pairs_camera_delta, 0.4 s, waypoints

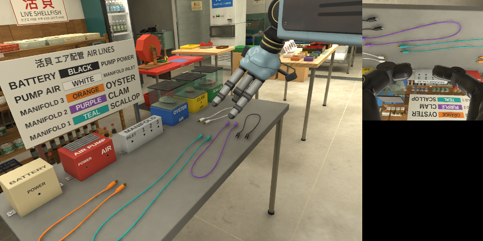R 196 -71 765, -26 72 64, -64 36 -68, 30, tips 0 -28 158, 30 122 160, 0 25 160, -30 122 160. Base. Camera 517, -8 -91 -41

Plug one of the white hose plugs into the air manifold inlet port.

position x=+0 y=+0 z=+1 rotation rx=-0.1 ry=+0.0 rz=+0.0 grip=-1 thumb thumb_x=+0 thumb_y=+0 thumb_z=+0 index index_x=+0 index_y=+4 index_z=-4 middle middle_x=+0 middle_y=+0 middle_z=+0 ring ring_x=+0 ring_y=+4 ring_z=-4 | base forward=+106 left=+0 turn_left=+0.0
